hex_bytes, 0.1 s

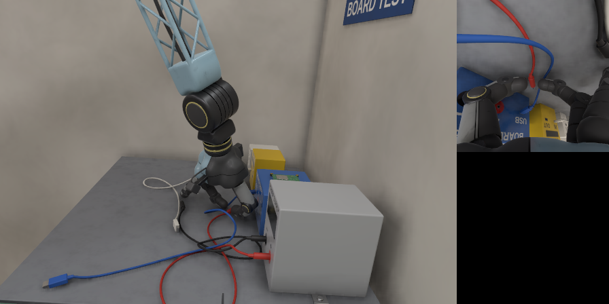R 31 369 751, 20 93 31, -75 -6 66, 17, tips 0 -22 158, 30 124 157, 0 19 160, -30 125 157. Camera 378, 2 29 96, 100 -7 0

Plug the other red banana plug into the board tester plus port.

8057FF80C800800800E28800800800800800800800800800800800800
